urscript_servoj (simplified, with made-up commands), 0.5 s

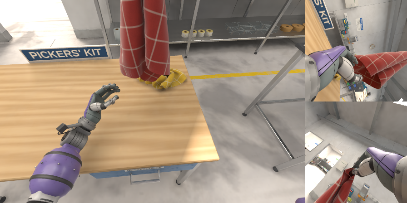R joints 140 46 -93 118 23 -49 84, 537 -25 1451, 83 32 -45, 38 26 89, 0, tips 16 42 125, 22 55 126, 6 48 123, -12 47 122. L joints 19 17 -11 81 -30 45 156, 484 104 990, 15 -89 42, -99 -17 0, 40, tips 15 -20 125, 21 -74 125, 4 -74 125, -13 -75 121. Torso joints 498. Base. Head -5 52. Camera 122 -6 1385, 61 -5 -79, -9 -100 0
right: servoj([2.4417, 0.7946, -1.6314, 2.0644, 0.4047, -0.8466, 1.4644])
right: rq_move(255)
right: set_thumb([0.016, 0.042, 0.125])
right: set_index([0.022, 0.055, 0.126])
right: set_middle([0.006, 0.048, 0.123])
right: set_ring([-0.012, 0.047, 0.122])
left: servoj([0.3234, 0.3047, -0.1882, 1.4058, -0.5167, 0.7772, 2.7234])
left: rq_move(150)
left: set_thumb([0.015, -0.020, 0.125])
left: set_index([0.021, -0.074, 0.125])
left: set_middle([0.004, -0.074, 0.125])
left: set_ring([-0.013, -0.075, 0.121])
set_torso([0.498])
set_base([0.000, 0.000, 0.0000])
set_head([-0.0859, 0.9079])

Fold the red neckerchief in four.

right: servoj([2.4416, 0.7950, -1.6312, 2.0648, 0.4039, -0.8467, 1.4648])
right: set_thumb([0.021, 0.081, 0.102])
right: set_index([0.019, 0.029, 0.113])
right: set_middle([0.005, 0.040, 0.118])
left: servoj([0.3782, 0.2960, -0.2045, 1.3132, -0.4845, 0.8564, 2.7516])
left: rq_move(149)
left: set_thumb([0.015, -0.019, 0.124])
left: set_middle([0.004, -0.075, 0.125])
set_head([-0.0888, 0.9065])
